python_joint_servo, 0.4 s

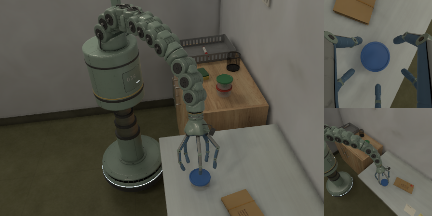R joints 2 29 6 8 158 -14 -23, 714 -221 850, 28 -32 -90, -90 -42 -13, 116, tips 0 -64 191, 60 -20 192, 38 52 191, -38 52 191, -61 -20 191. Torso joints 230. Camera 1187 -893 1797, -55 57 -62, 76 64 -8
arm.servo_j([0.037, 0.508, 0.103, 0.137, 2.752, -0.246, -0.407])
arm.gripper.move(0.116)
arm.move_thumb(0.000, -0.064, 0.191)
arm.move_index(0.060, -0.020, 0.192)
arm.move_middle(0.038, 0.052, 0.191)
arm.move_ring(-0.038, 0.052, 0.191)
arm.move_little(-0.061, -0.020, 0.191)
torso.move(0.230)

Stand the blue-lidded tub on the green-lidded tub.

arm.servo_j([0.070, 0.547, 0.083, 0.100, 2.794, -0.254, -0.434])
arm.move_thumb(0.000, -0.065, 0.191)
arm.move_index(0.061, -0.020, 0.192)
